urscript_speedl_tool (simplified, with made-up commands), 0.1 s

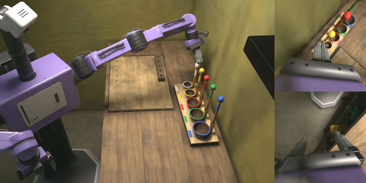R -369 876 442, 0 100 0, 73 0 68, 94. L 336 816 1076, 34 82 -47, -82 0 -58, 4. Base. Camera 1058, 0 70 71, 100 0 0

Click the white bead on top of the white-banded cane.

right: speedl(in_tool([0.000, 0.000, 0.000, 0.00, 0.00, 0.00]), a=5)
right: rq_move(0)
left: speedl(in_tool([-0.024, -0.002, 0.046, 0.00, 0.00, 0.00]), a=5)
left: rq_move(236)
set_base([0.000, 0.000, 0.00])
